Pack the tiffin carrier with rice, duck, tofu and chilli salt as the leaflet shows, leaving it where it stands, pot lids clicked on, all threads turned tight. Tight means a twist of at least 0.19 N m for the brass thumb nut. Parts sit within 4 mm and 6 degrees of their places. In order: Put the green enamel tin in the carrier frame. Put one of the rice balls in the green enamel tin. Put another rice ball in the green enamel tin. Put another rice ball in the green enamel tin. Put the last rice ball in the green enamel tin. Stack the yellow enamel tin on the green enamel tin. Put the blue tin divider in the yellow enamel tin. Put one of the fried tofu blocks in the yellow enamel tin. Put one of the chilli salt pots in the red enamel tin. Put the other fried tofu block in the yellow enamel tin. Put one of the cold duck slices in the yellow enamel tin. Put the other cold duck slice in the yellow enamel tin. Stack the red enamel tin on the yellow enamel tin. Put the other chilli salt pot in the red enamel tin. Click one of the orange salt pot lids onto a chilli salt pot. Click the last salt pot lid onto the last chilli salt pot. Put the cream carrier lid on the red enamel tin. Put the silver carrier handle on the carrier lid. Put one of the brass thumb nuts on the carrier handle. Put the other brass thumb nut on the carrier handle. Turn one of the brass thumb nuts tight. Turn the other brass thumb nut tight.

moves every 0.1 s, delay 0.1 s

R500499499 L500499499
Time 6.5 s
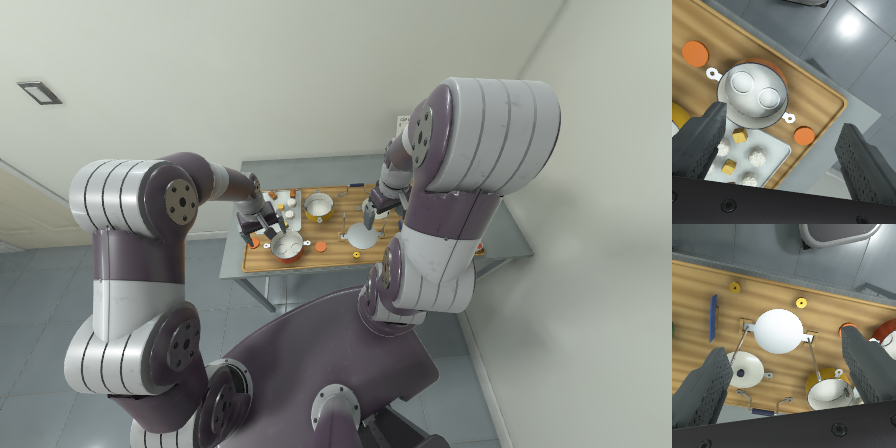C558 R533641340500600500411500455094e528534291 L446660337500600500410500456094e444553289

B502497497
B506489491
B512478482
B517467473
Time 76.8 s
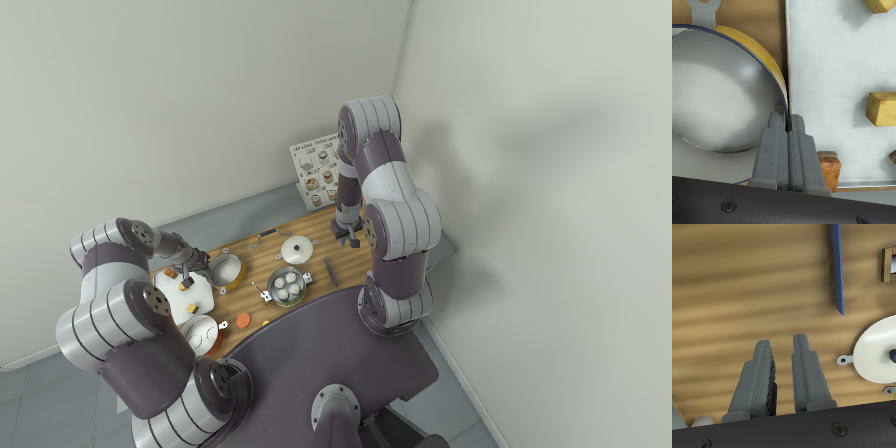C558 R508686346500600499409500459019e512560332 L378709326500600500402500482005e401594295

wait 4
L501498499
hold
hold
hold
L502490501500502500500
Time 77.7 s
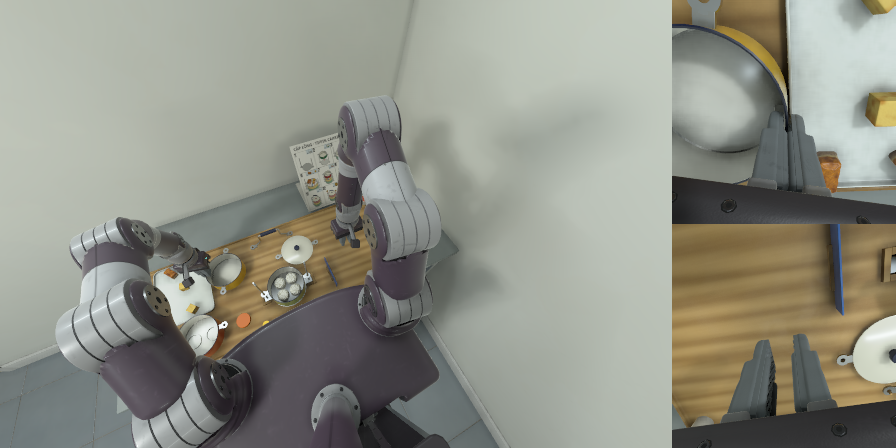C558 R508686346500600499409500459019e513560332 L379709326499600500402499482005e401594295

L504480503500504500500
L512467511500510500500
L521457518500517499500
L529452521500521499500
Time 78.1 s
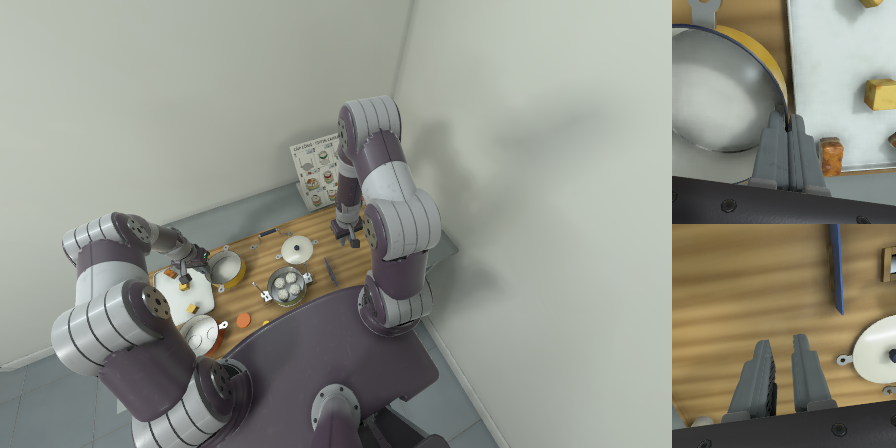C558 R508686346500600499409500459019e513560332 L382699330499600500400499493005e406584295

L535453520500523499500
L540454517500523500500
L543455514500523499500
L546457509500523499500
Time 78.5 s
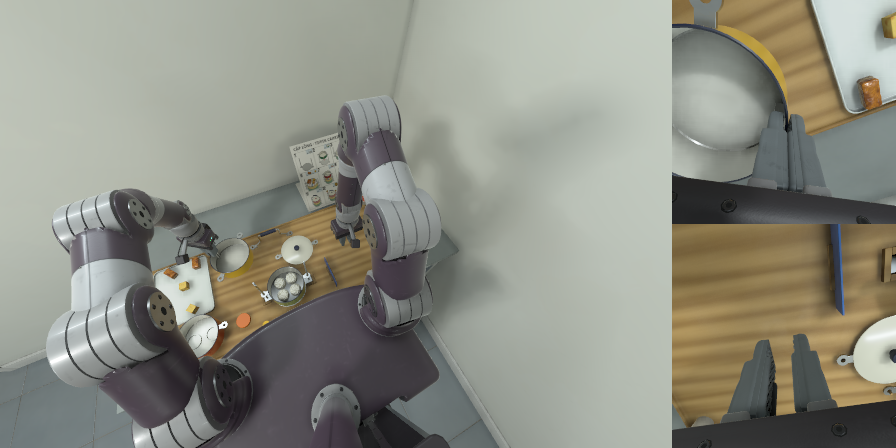C558 R508686346500600499409500459019e512560332 L397680337498600501403498526007e418570294

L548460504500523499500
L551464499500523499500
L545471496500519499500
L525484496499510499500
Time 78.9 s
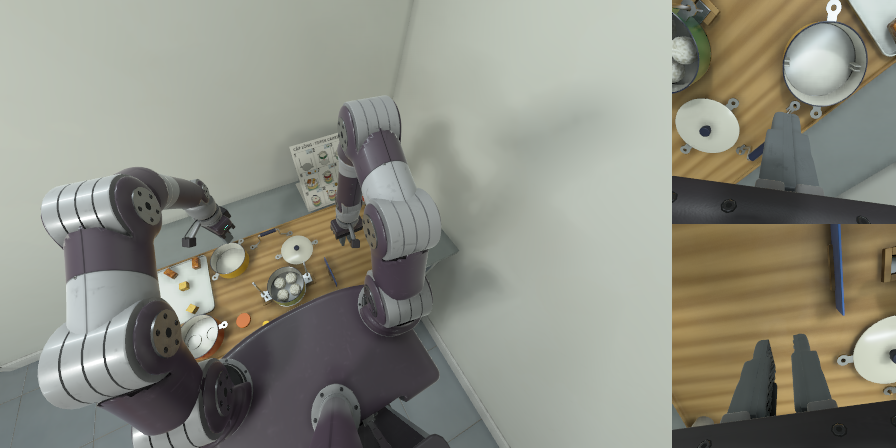C558 R508686346500600499409500459019e512560332 L417664339499600501417498556000e431558289

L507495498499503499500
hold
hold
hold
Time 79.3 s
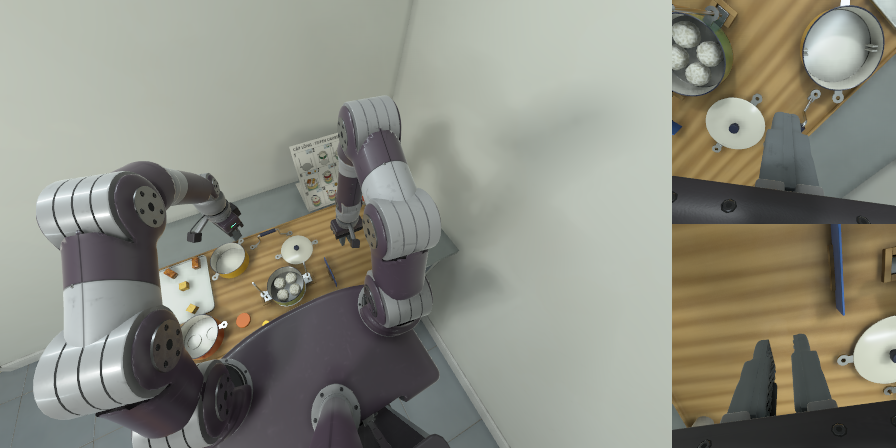C558 R508686346500600499409500459019e512560332 L421662338499600500420499560000e432558288

L501498498500500500524
L500492499500499500500
L497488499500498500500
L487494499500495500500
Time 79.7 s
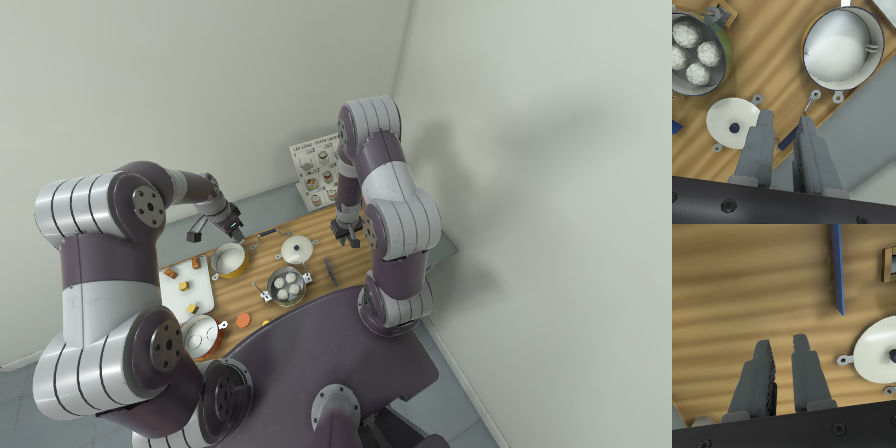C558 R508686346500600499409500459019e512560332 L421660338500600500419499559024e432556287

L476505499500491500500
L464521500500485500500
L456533500500481500500
L454541500500479500500
